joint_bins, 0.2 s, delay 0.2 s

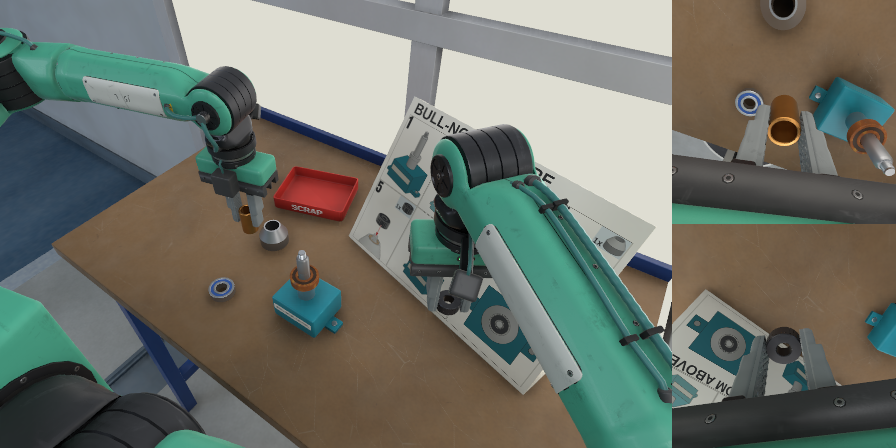R joints -25 95 42 124 102 -101 -160, 407 -444 1014, 0 -1 -100, -31 95 -1, 29. L joints 100 6 -90 96 -80 90 -90, 487 -101 978, 0 0 -100, 0 -100 0, 26. Torso joints 553. Base. Camera 47 -446 1480, 66 28 -70, 37 -93 -2

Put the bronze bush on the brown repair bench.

128 128 128 128 127 129 128 44 118 130 117 130 116 117 128 0 130 128 128 128
